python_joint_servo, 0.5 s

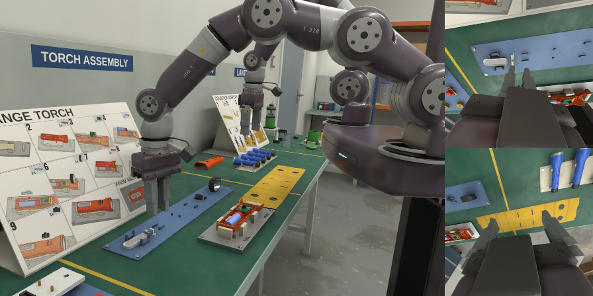R joints 24 5 25 118 -1 32 1, 334 -310 180, 0 -1 -100, -40 -92 1, 94. L joints -8 55 11 70 1 45 -34, 554 116 66, -2 0 -100, -67 -74 2, 19. Torso joints 732. Base. Camera 408 771 350, 2 -98 -22, -100 -3 5
right.servo_j([0.413, 0.086, 0.432, 2.058, -0.011, 0.559, 0.010])
right.gripper.move(0.094)
left.servo_j([-0.142, 0.959, 0.189, 1.221, 0.010, 0.792, -0.600])
left.gripper.move(0.019)
torso.move(0.732)
base.move(0.000, 0.000, 0.000)

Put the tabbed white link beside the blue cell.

right.servo_j([0.413, 0.086, 0.432, 2.057, -0.011, 0.560, 0.010])
left.servo_j([-0.131, 1.057, 0.150, 1.104, 0.008, 0.838, -0.442])
